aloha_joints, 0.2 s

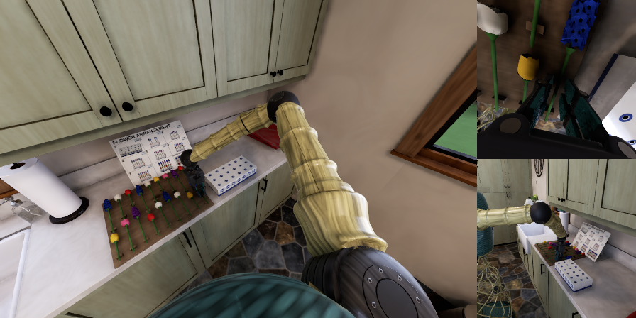R joints 104 33 49 98 105 61 47, 727 -167 40, -13 -2 -99, 13 -99 0, 22. Torso joints 823. Base. Camera 123 -46 761, 65 -41 -64, -53 -85 0
[1.814, 0.573, 0.851, 1.708, 1.840, 1.062, 0.823, 0.20, 0.823, 0.000, 0.000, 0.000]

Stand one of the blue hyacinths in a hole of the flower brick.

[1.807, 0.572, 0.847, 1.707, 1.831, 1.052, 0.826, 0.20, 0.823, 0.000, 0.000, -0.001]
